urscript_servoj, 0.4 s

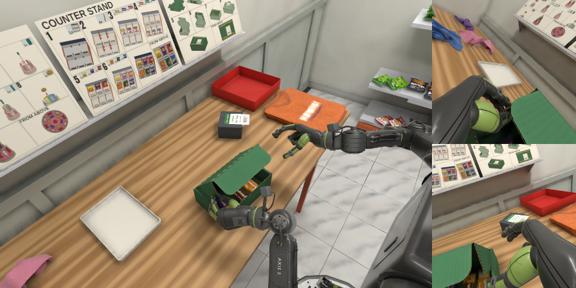R joints 34 58 -43 139 12 -67 120, 476 -159 190, 54 62 -57, 81 -56 15, 78, tips 15 0 125, 24 93 126, 7 93 126, -10 40 66, -21 39 59. L joints 18 15 -42 120 -42 -86 135, 523 128 129, 90 -27 -33, -29 -96 0, 0, tips 15 -39 124, 24 -52 126, 5 -52 125, -10 -43 56, -22 -42 51. Torso joints 378. Base. Camera 182 427 816, 53 -49 -70, -72 -69 -6
servoj([0.5887, 1.0074, -0.7433, 2.4307, 0.2030, -1.1731, 2.0925]) # right
rq_move(49) # right
set_thumb([0.015, 0.000, 0.125]) # right
set_index([0.024, 0.093, 0.126]) # right
set_middle([0.007, 0.093, 0.126]) # right
set_ring([-0.010, 0.040, 0.066]) # right
set_little([-0.021, 0.039, 0.059]) # right
servoj([0.3183, 0.2673, -0.7398, 2.0892, -0.7316, -1.4996, 2.3533]) # left
rq_move(255) # left
set_thumb([0.015, -0.039, 0.124]) # left
set_index([0.024, -0.052, 0.126]) # left
set_middle([0.005, -0.052, 0.125]) # left
set_ring([-0.010, -0.043, 0.056]) # left
set_little([-0.022, -0.042, 0.051]) # left
set_torso([0.378])
set_base([0.000, 0.000, 0.0000])

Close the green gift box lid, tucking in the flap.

servoj([1.0658, 0.9600, -0.8537, 2.1696, 0.9640, -1.1207, 1.4035]) # right
rq_move(43) # right
set_thumb([0.015, -0.001, 0.125]) # right
set_index([0.024, 0.094, 0.126]) # right
set_middle([0.007, 0.094, 0.126]) # right
set_ring([-0.010, 0.041, 0.065]) # right
servoj([0.3180, 0.2716, -0.7383, 2.0861, -0.7195, -1.4970, 2.3470]) # left
rq_move(254) # left
set_thumb([0.013, -0.065, 0.112]) # left
set_index([0.021, -0.041, 0.120]) # left
set_middle([0.005, -0.047, 0.122]) # left
set_base([0.000, 0.000, -0.0003])
